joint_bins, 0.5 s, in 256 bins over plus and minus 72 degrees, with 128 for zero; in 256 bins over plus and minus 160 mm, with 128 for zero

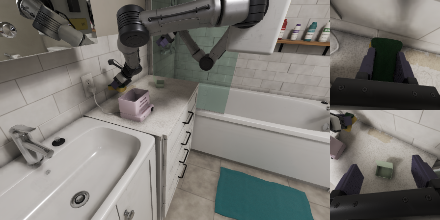R joints 27 9 -2 113 42 -96 162, 560 -168 1130, 52 56 -65, 68 -73 -9, 94. L joints 82 32 -123 86 23 -49 -73, 653 227 948, 72 10 -69, 13 -99 0, 38. Torso joints 553. Base. Camera 14 902 1306, 36 -78 -52, -90 -43 1

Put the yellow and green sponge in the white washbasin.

128 128 128 128 128 128 128 255 132 142 128 144 120 119 132 95 128 128 128 128
